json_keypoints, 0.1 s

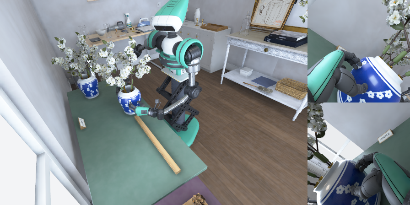R 474 -91 889, -1 100 0, 100 1 1, 48, tips 14 15 124, 25 78 126, 6 77 126, -10 40 66, -21 39 60. L 468 103 888, 1 -100 1, -99 -2 -17, 47, tips 15 -14 124, 24 -76 125, 6 -75 125, -10 -40 66, -22 -39 60. Base. Camera 787 1018 1591, -37 -71 -60, -85 52 -9
{"right": {"points": [474.9, -210.7, 889.3, 439.7, -91.1, 889.0, 507.4, -90.4, 889.7], "thumb": [14.2, 14.8, 124.3], "index": [24.5, 78.1, 125.6], "middle": [6.3, 77.0, 125.7], "ring": [-10.0, 40.1, 65.8], "little": [-20.8, 38.9, 59.6]}, "left": {"points": [466.1, 222.7, 887.2, 435.0, 102.2, 882.6, 500.7, 103.2, 894.0], "thumb": [14.8, -14.3, 124.2], "index": [23.9, -76.5, 125.5], "middle": [6.4, -75.4, 125.2], "ring": [-10.0, -40.0, 65.8], "little": [-21.6, -39.4, 59.6]}, "base": [0.0, 0.0, 0.000]}

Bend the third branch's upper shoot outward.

{"right": {"points": [498.9, -217.3, 889.0, 451.5, -102.4, 888.7, 516.6, -94.2, 889.4], "thumb": [15.4, 17.1, 124.2], "index": [23.5, 77.1, 125.6], "middle": [6.3, 76.3, 125.0], "ring": [-10.1, 40.1, 65.5], "little": [-20.5, 38.8, 59.8]}, "left": {"points": [438.5, 205.8, 887.9, 428.6, 83.3, 884.4, 481.2, 90.6, 893.6], "thumb": [15.6, -17.1, 124.2], "index": [23.8, -76.5, 125.6], "middle": [6.7, -76.4, 125.6], "ring": [-10.0, -40.0, 65.6], "little": [-21.4, -39.4, 59.6]}, "base": [0.2, -0.2, 0.000]}
